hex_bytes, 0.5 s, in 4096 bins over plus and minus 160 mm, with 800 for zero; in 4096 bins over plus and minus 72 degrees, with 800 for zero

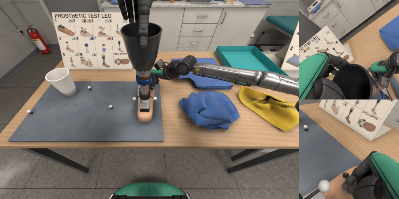R -18 407 397, -42 88 -22, -49 -2 87, 0, tips 9 51 121, 18 48 125, 6 44 74, -10 41 66, -22 39 59. L -16 116 307, 0 100 -1, 6 -1 -100, 96, tips 15 11 123, 22 -103 125, 4 -107 124, -13 -101 121, -27 -98 105. Base. Head 0 42. Camera 1266, 0 77 64, 100 0 0

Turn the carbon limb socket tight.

800800800800800800FFF8008008008008008008008008008008008008008008007FF8017FF80480879D2FE8007698377FC87C80880086A8188018608017FC84182F800800800800800
